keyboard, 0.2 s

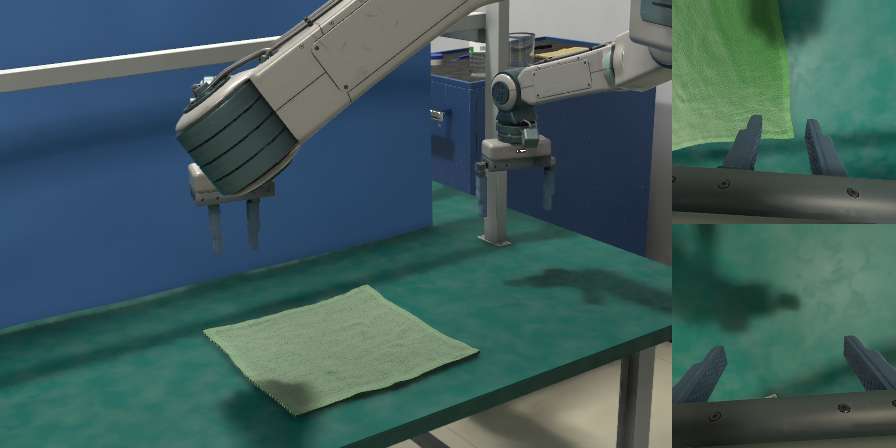R 295 531 1616, 0 100 0, -98 0 -18, 110. L -163 458 1281, -3 99 11, -95 1 -31, 40. Camera 671, -1 32 95, 100 4 0

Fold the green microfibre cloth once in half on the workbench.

R> w1 L> a18 f20 w39 i4 q4 j2
